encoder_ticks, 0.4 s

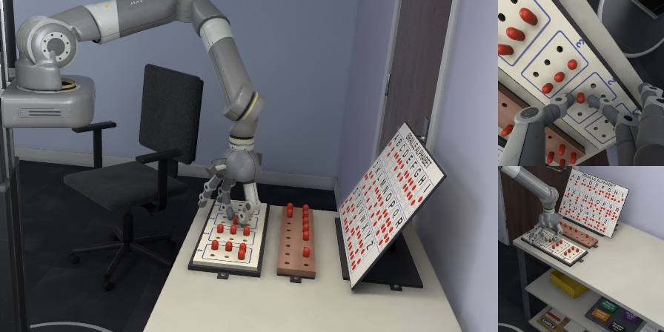R joints -23 69 -59 112 62 64 147, 508 -200 865, 0 0 -100, -44 90 0, 22, tips 0 -24 176, 30 106 171, 0 21 178, -30 107 170. Torso joints 858. Camera 199 -1419 1426, 25 91 -32, 97 -24 7
1783,2836,1372,3324,2754,2781,3717,22,0,-24,176,30,106,171,0,21,178,-30,107,170,858

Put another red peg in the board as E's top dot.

1775,2817,1355,3330,2728,2793,3723,24,0,-24,176,30,123,158,0,22,178,-30,124,157,858
